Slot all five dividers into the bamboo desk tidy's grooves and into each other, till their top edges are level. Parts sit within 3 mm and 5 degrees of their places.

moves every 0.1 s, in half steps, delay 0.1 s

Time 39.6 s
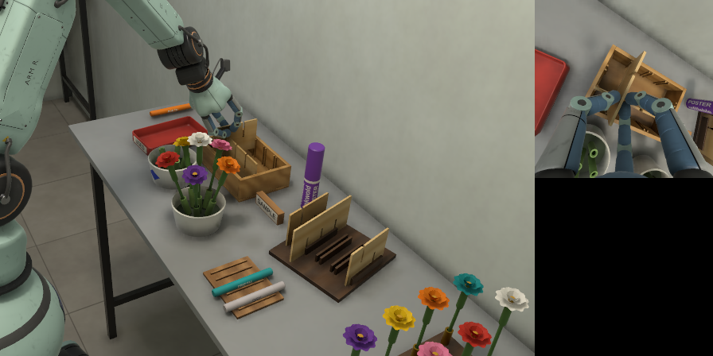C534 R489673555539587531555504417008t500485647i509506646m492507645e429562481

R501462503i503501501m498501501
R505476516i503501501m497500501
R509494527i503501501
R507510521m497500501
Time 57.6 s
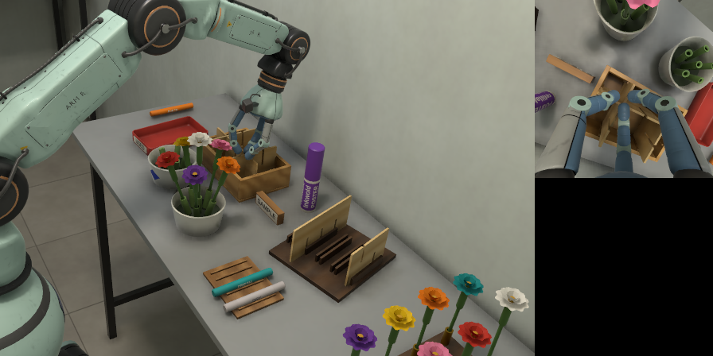C534 R501676536471593477443503582012t500484647i513507646m490506644e458590495

Rm485508507
Rm484508507
R500506500m483509507
R500496500m483509507
R502480501t500497500i503502501m479511507
R502452501i503502500m480511505
R503424499499502502500i503502500
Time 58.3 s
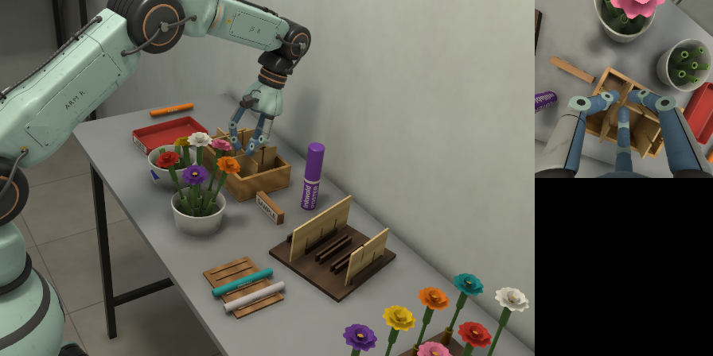C534 R501672536471593477443503582024t500483647i514508647m476513650e457589495

R510404489499512502500m505497498
R521398479500526500500m512494496
R533422465500542500500m513493496
R545450453500556500500
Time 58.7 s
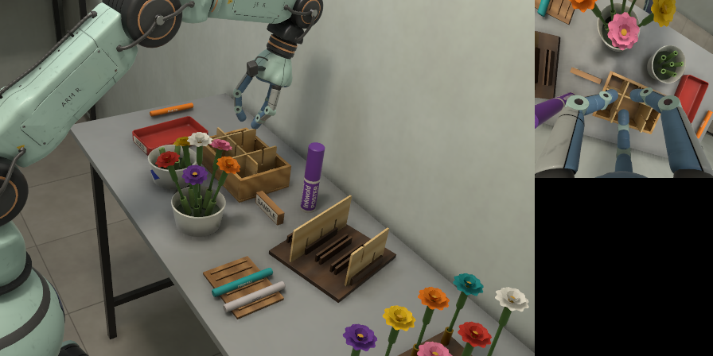C534 R504652533468593481455503589026t500482647i516510647m478512649e457585491

R551478447499564502500
R551494447501564503500
R551500447502566501500
R551502447501566498500
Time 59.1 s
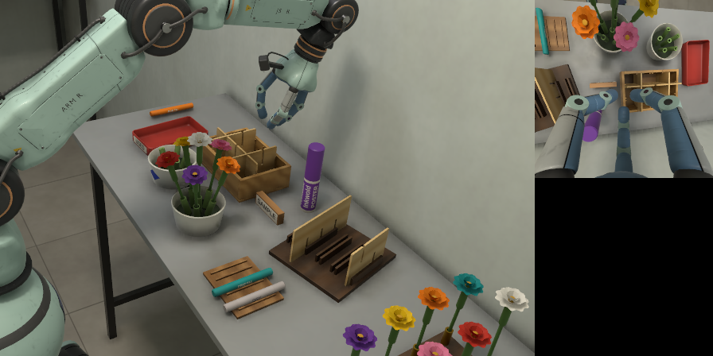C534 R515648522462592498501503600022t500482647i516510647m483510647e462585482

R550500449500564500500
R550500449500564500500
R551502447501564498500
R548500448501564498500
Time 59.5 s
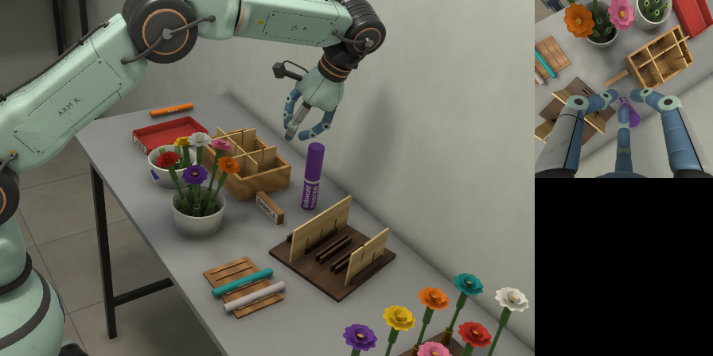C534 R526648512465592516548503587022t500482647i516510647m483510647e466584473

R548500448501566498500
R548500448501566498500
R547500450501562498500
R548500448501564498500
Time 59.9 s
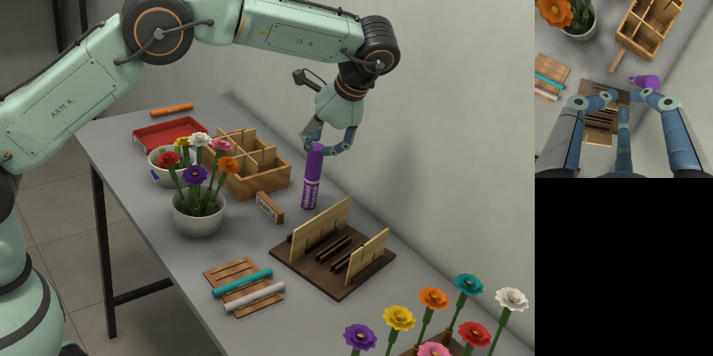C534 R538648501478592531584502554022t500482647i516510647m483510647e467581464

R548500448501566498500
R547500450501566498500
R546500451501564498500
R546500451501564498500
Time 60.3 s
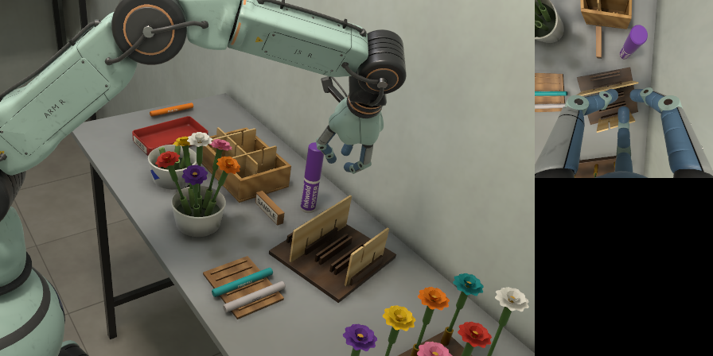C534 R549648490496592538600502507022t500482647i516510647m483510647e466578458

R549500451499564497500
R548504452499564497500
R547516454499564497500
R544536455499560497500
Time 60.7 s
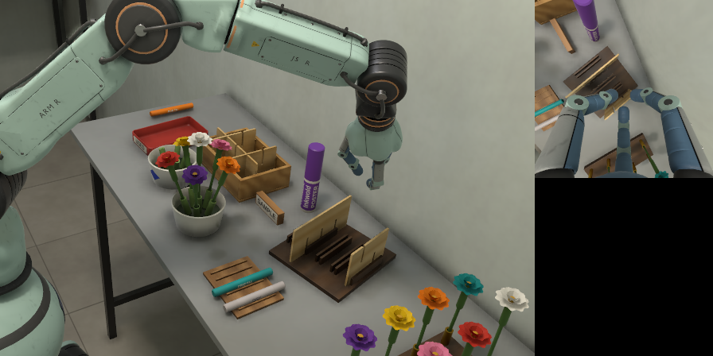C534 R560649479515592536591501459022t500482647i516510647m483510647e465576454

R536562464501548498500
R526582475500534500500
R513580487498518499500
R504568496
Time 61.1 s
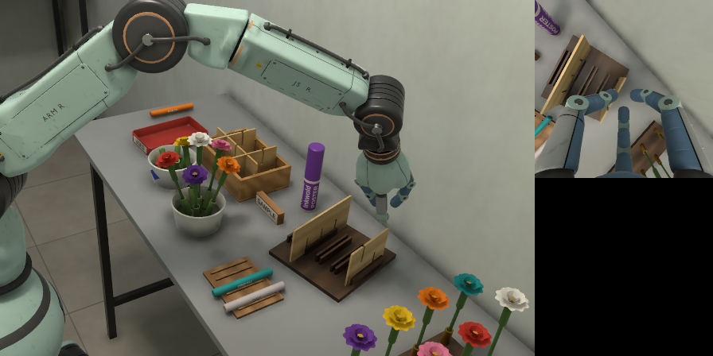C534 R567663472525592529574501432022t500482647i516510647m483510647e468579453

R500542500
R500528500
R500512500500500500500
hold
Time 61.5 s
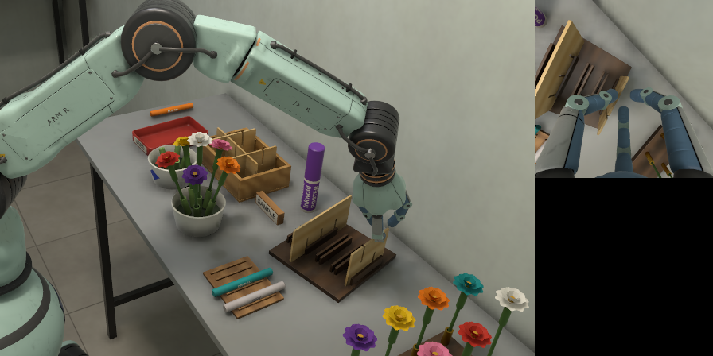C534 R568672472526592528573500432022t500482647i516510647m483510647e470582454

hold
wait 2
R499512502
R501524503
R501532503
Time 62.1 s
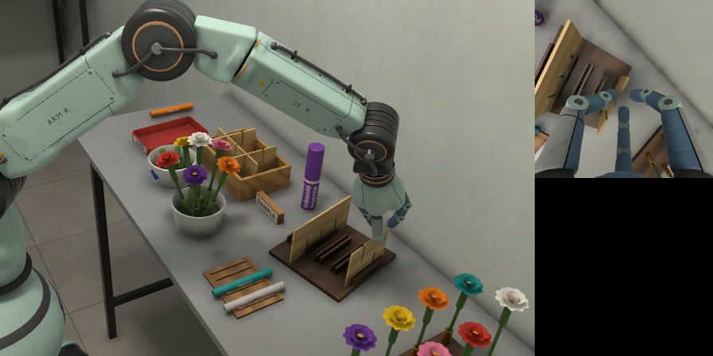C534 R567673472526592528573500432022t500482647i516510647m483510647e470582454

R499534502t500506500i496497500m505497500
R499528502
R499520502t500506500i496497500m505497500
R499510502t500506500i495498500m506497500
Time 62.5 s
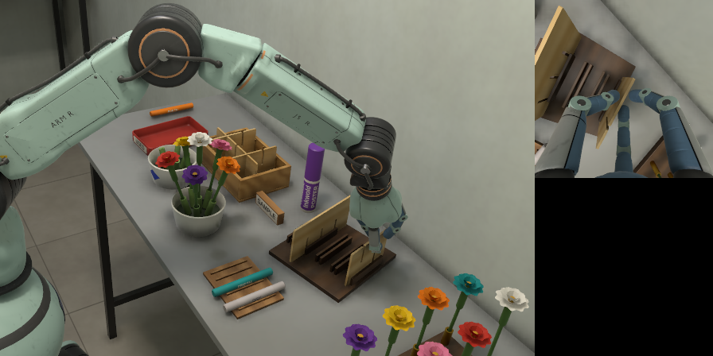C534 R567679472526592528573500431015t500486647i514508647m486508647e472584454

Rt500506500i495498500m505497500
Rt500501499i495497500m503498499
Ri495496500m500499499
Ri495496499
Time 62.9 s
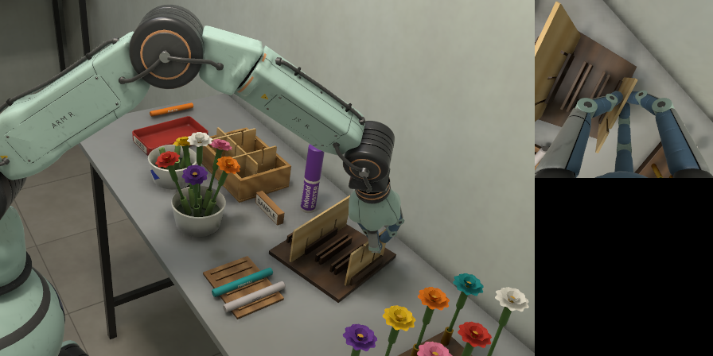C534 R567680472526592528573500432007t500489648i510507647m490506648e473585454

Rt500503499i498498499m502498499
Rt500511495i492494494m511493494
Rt500517491i485490488m518489488
R500498500t500520488i480486483m521487484
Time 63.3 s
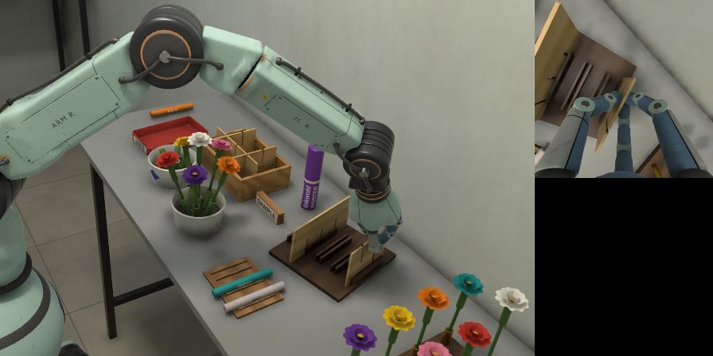C534 R567681472526592528573500431003t500489647i506505647m492505646e473585454

R500488500i481487485m520487485
R500470500t500519489i480487484
R500442500
R498416499
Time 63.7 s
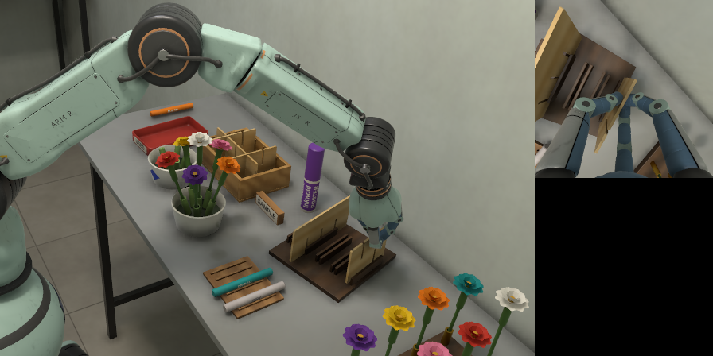C534 R567678472526592528573500431000t500490646i505504645m494504645e472584454

R498392499500502500500
R500372500
R498368504497498501500
R494374508496492500500
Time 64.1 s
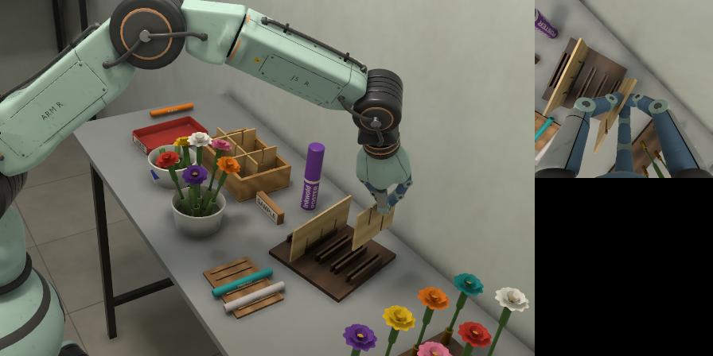C534 R567655473527592528572500431000t500490646i505505645m494505645e466577454

R480390523489478499500
R465412539480462499500
R455446551475452497500
R448474559472444493500
